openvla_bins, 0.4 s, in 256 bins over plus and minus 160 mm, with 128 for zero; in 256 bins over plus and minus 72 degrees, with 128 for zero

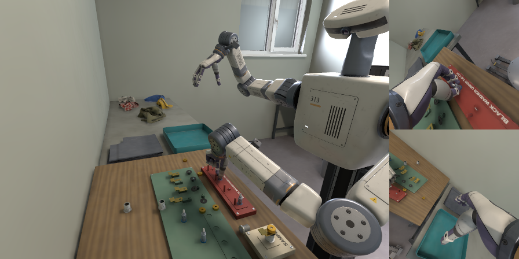R 64 -220 955, 0 94 35, -94 11 -32, 96, tips 15 -12 123, 21 106 124, 4 106 125, -13 107 122, -28 104 102. L 95 166 745, -2 92 38, 1 38 -92, 6, tips 15 -36 125, 24 -57 125, 6 -57 125, -10 -41 63, -22 -39 57. Base. Camera 457, 0 -94 -35

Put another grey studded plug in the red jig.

128 128 128 128 128 128 255 128 128 128 128 128 128 128 128 128 128 128 128 128 128 128 128 126 127 128 128 128 17 128 132 129 128 126 128 128 126 128 128 128 128 128 128 128 128 128 128
